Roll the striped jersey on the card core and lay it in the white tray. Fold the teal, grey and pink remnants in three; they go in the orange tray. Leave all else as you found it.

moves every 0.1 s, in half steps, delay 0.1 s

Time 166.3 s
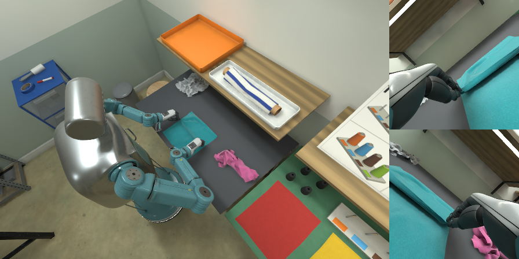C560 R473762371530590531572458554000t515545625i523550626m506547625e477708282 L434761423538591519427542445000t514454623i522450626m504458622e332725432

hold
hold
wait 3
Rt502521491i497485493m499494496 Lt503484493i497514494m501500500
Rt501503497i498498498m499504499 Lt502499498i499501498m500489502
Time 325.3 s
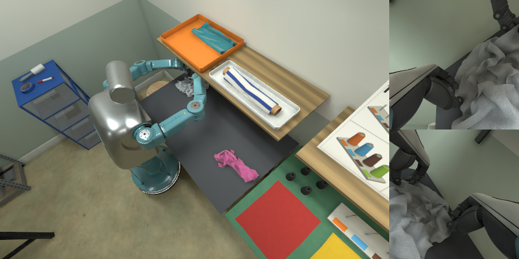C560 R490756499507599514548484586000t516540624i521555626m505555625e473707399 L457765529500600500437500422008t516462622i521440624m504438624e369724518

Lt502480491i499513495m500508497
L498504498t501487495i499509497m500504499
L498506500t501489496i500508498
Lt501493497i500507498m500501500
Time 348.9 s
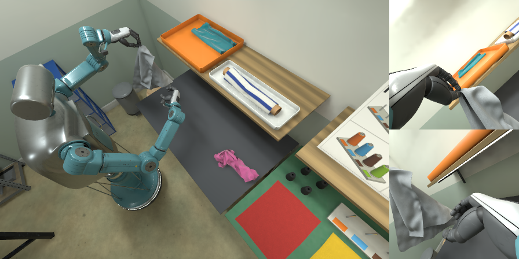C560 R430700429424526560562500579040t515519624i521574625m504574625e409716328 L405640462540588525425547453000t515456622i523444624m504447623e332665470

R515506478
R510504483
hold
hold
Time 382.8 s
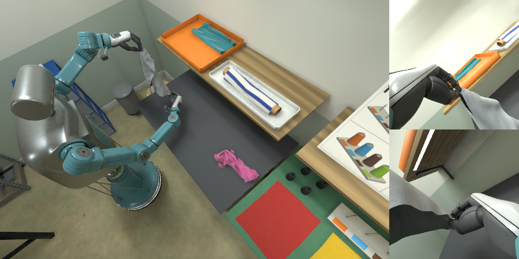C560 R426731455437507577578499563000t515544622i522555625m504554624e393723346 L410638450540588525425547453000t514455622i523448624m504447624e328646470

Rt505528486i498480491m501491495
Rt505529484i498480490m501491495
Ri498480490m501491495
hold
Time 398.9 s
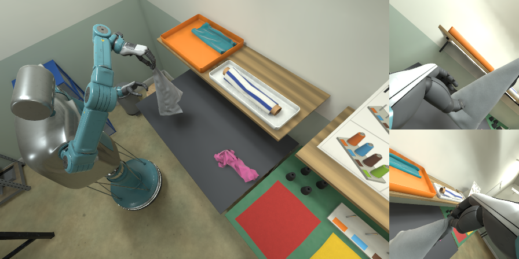C560 R430639417530595492592469475000t515549621i522554625m506553624e396615356 L394699434587508451450500413037t515479624i521428626m504427625e281738428

R497500496502518502500e474492517 L510498455500488498500e515508448
R496500497502518502500e476494517 L510500457500490500500e514506455
R498500498500516502500e478496517 L510498459500492500500e511504461
R498500498500512502500 L507500467500494500500e508502471
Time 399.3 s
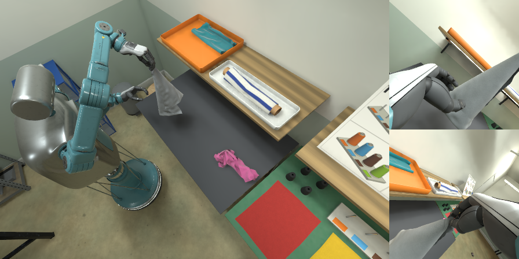C560 R429639416527596489588471463000t514549621i522554625m504552624e391614360 L396699425590507458458500409037t515479624i521428626m504427625e284740418

R498500500502508502500e487498508 L505500478500494500500e507502481
L504500488e503502490
Le500500498
R500500500
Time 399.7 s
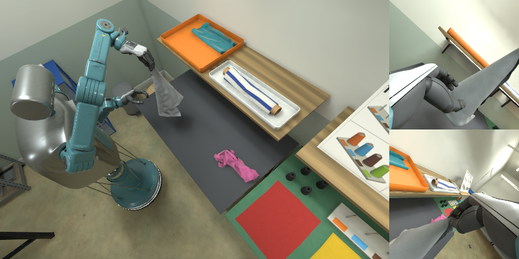C560 R429639416525596488587472459000t514549621i522554625m504552624e389614361 L397699421592507461461500408037t515479624i521428626m504427625e285740415

hold
hold
hold
hold
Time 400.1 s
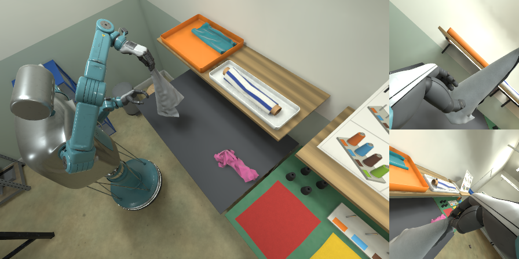C560 R429639416525596488587472459000t514549621i522554625m504552624e389614361 L397699421592507461461500408037t515479624i521428626m504427625e285740415

hold
hold
hold
hold
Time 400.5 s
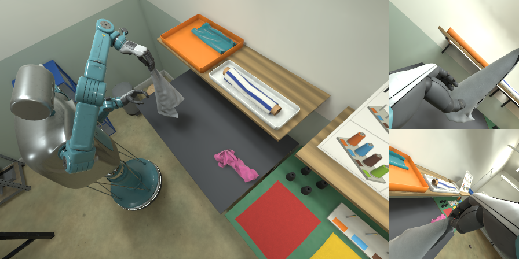C560 R429639416525596488587472459000t514549621i522554625m504552624e389614361 L397699421592507461461500408037t515479624i521428626m504427625e285740415

hold
hold
hold
hold
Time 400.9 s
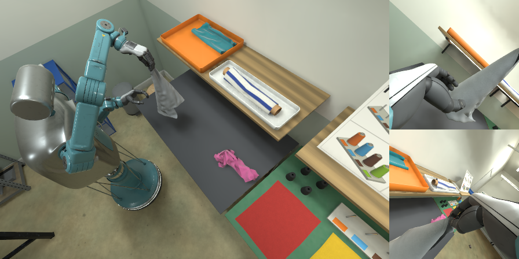C560 R429639416525596488587472459000t514549621i522554625m504552624e389614361 L397699421592507461461500408037t515479624i521428626m504427625e285740415

hold
hold
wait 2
L501492496t500495500i500505500m500504500e508500503
L503482494500498500500t500494500i500506500m500505500e517500508
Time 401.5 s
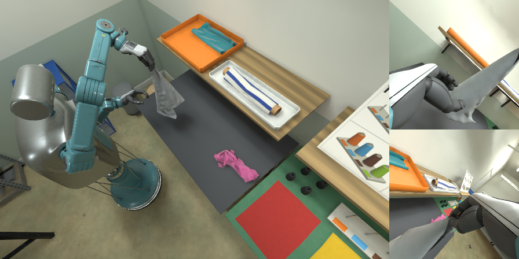C560 R429639416525596488587472459000t514549621i522554625m504552624e389614361 L397698420592507461461500408035t515478624i521429626m504428625e286740416

L507472491e528498514
L510464489500496498500i500503499m500501500e538496517
L512458487500496498500t501489497i500508498m500503499e548494521
L514454486500496500500t500498499i500502499m500501500e556490520
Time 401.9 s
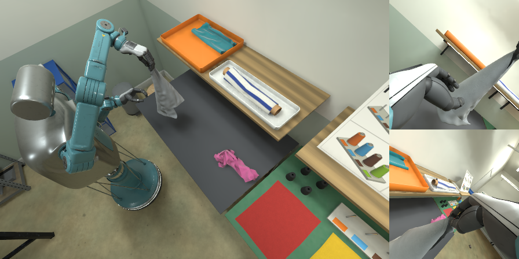C560 R429639416525596488587472459000t514549621i522554625m504552624e389614361 L399691418593507463463500407023t516472624i521436625m504432625e293739419

L516452486500496500500t500491498i500506499m500503499e562484520
L518454486500494500500t499505502i500496501m500500501e562482520
L520456487e564478521
L520456487500496500500e564474521
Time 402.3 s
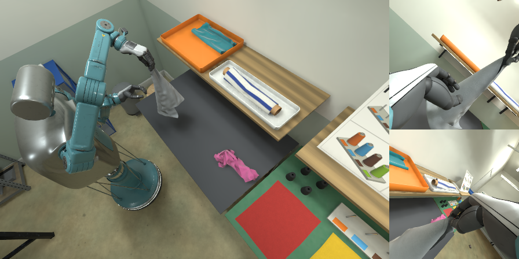C560 R429639416525596488587472459000t514549621i522554625m504552624e389614361 L403681416594507467466500406021t515470624i521436625m504433625e306735423

L520456487500496500500e564472521
L520456487500494500500t500501500e564468521
L522458487e562464520
L524458487500496500500e558460520
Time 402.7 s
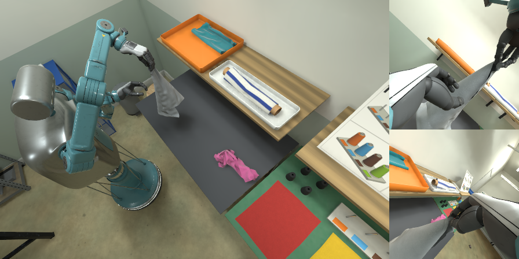C560 R429639416525596488587472459000t514549621i522554625m504552624e389614361 L408672413595506470470500405024t515473625i521434625m504433626e320729428

L526460487500496500500e556456520
L526460489500496500500e554454519
L527466492500496500500e550454521
L527468494e544456520
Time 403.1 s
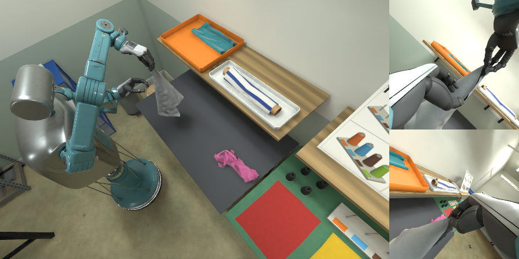C560 R429639416525596488587472459000t514549621i522554625m504552624e389614361 L413664411596506473473500404024t515473625i521434625m504433626e331719432

L521476495500498500500e532464516
L515482496e521472511
Le511484508
hold
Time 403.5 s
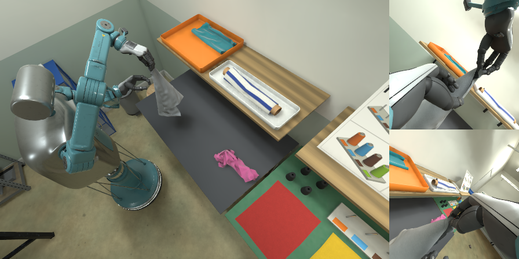C560 R429639416525596488587472459000t514549621i522554625m504552624e389614361 L417660410596506474474500403024t515473625i521434625m504433626e336713435

L500500500
hold
hold
hold
L504500501e501494506
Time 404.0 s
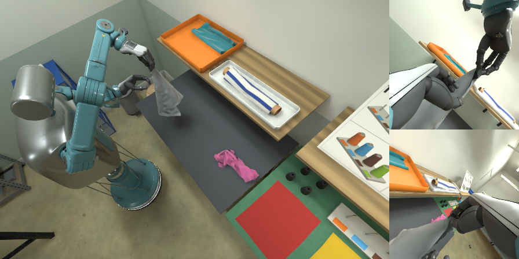C560 R429639416525596488587472459000t514549621i522554625m504552624e389614361 L417660410596506474474500404024t515473625i521434625m504433626e336713435

L508500499e504488513
L510500499e506486513
L514502500e506486513
L516502498e508482513
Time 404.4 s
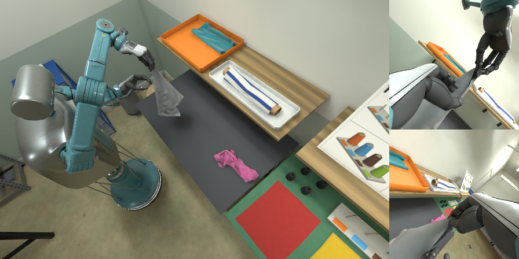C560 R429639416525596488587472459000t514549621i522554625m504552624e389614361 L418660410596506474474500404024t515473625i521434625m504433626e337711438

L518502498e509482511
L519500496e509482509
L519500496500500502500e509482509
L517500496e509480509
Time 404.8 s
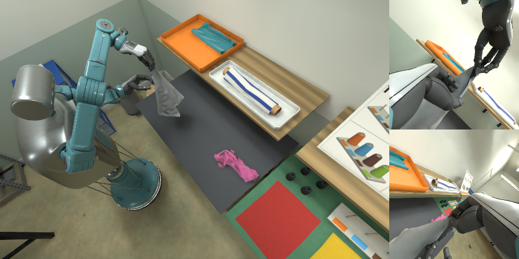C560 R429639416525596488587472459000t514549621i522554625m504552624e389614361 L422660409596506474474500403024t515473625i521434625m504433626e339707440

L518502498e509482509
L517502496e509484509
L515502496e507484509
L512500498e507484509
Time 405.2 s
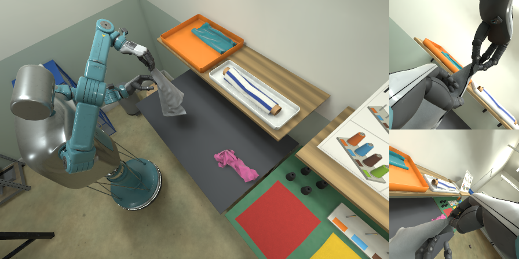C560 R429639416525596488587472459000t514549621i522554625m504552624e389614361 L426660409596507474474500403024t515473625i521434625m504433626e341703442

L508500499e505486511
Le503490506
hold
L500500500
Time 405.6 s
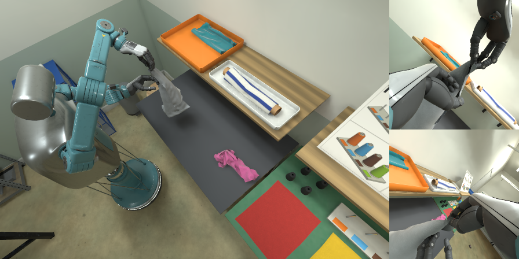C560 R429639416525596488587472459000t514549621i522554625m504552624e389614361 L428660409596507474474500403024t515473625i521434625m504433626e341701443

hold
hold
hold
hold
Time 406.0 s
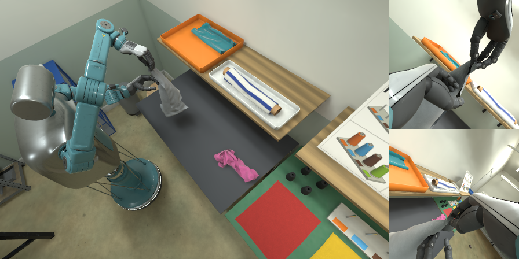C560 R429639416525596488587472459000t514549621i522554625m504552624e389614361 L428660409596507474474500403024t515473625i521434625m504433626e341701443

hold
hold
hold
hold
